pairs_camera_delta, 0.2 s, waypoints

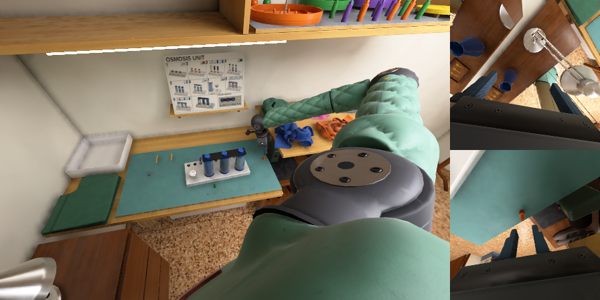R 246 -2 1029, 31 70 64, 20 -71 68, 30. L -644 305 157, 0 69 72, 73 -49 47, 110. Base. Head -43 46. Camera 839, 0 -69 -73

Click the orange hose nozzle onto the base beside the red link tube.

R: position x=+1 y=+10 z=+8 rotation rx=+0.0 ry=+0.1 rz=+0.0 | L: position x=+0 y=+0 z=+0 rotation rx=+0.0 ry=+0.1 rz=+0.0 | base forward=+0 left=+0 turn_left=+0.0 | head pan=+0.1 tilt=+0.0
